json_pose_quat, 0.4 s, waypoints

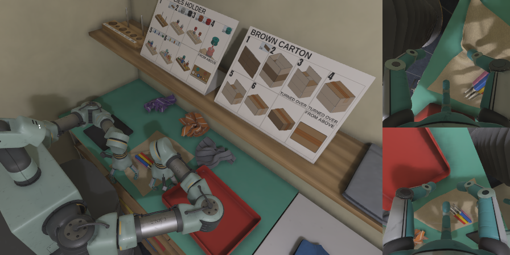R 412 -128 98, 0 0 -100, -41 91 0, 48, tips 0 -32 147, 28 16 147, -28 16 147. L 337 65 33, -2 0 -100, 49 87 -1, 91, tips 0 54 147, 46 -26 147, -46 -27 147. Base. Camera 47 -579 1043, 53 46 -71, 70 -71 6
{"right": {"position": [0.412, -0.128, 0.098], "rotation": [0.002, -0.209, 0.978, 0.002], "gripper": 0.048, "thumb": [0.000, -0.032, 0.147], "index": [0.028, 0.016, 0.147], "middle": [-0.028, 0.016, 0.147]}, "left": {"position": [0.337, 0.065, 0.033], "rotation": [0.010, -0.256, -0.967, 0.004], "gripper": 0.091, "thumb": [0.000, 0.054, 0.147], "index": [0.046, -0.026, 0.147], "middle": [-0.046, -0.027, 0.147]}, "base": [0.000, 0.000, 0.000]}

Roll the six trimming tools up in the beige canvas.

{"right": {"position": [0.415, -0.136, 0.099], "rotation": [0.002, -0.237, 0.972, 0.001]}, "left": {"position": [0.333, 0.058, 0.027], "rotation": [0.016, -0.256, -0.967, 0.007], "gripper": 0.102, "thumb": [0.000, 0.059, 0.147], "index": [0.051, -0.029, 0.147], "middle": [-0.051, -0.029, 0.147]}}
